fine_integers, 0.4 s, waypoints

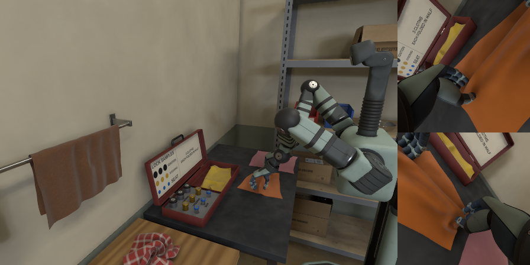R 418 -150 36, 1 0 -100, 100 1 1, 0, tips 17 38 101, 17 51 105, 4 36 104, -11 38 102. L 434 29 20, -7 1 -100, -100 0 7, 27, tips 13 -20 104, 18 -60 105, 3 -60 105, -11 -61 102. Base. Camera 268 1049 616, 41 -86 -30, -90 -43 -2
41752,-15016,3608,22087,22271,180,0,1695,3773,10131,1706,5076,10457,360,3597,10429,-1069,3838,10215,43351,2948,1970,21924,-21867,-820,2743,1270,-1981,10417,1773,-5951,10509,306,-6018,10505,-1071,-6121,10225,0,0,0

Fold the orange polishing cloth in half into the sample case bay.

41756,-15022,3604,22090,22268,182,0,1639,5467,9248,1688,3853,10009,445,3023,10052,-1068,3831,10215,43221,2862,1900,21989,-21928,-642,2967,1262,-1832,10440,1771,-6059,10520,287,-6075,10519,-1074,-6112,10227,-6,16,3
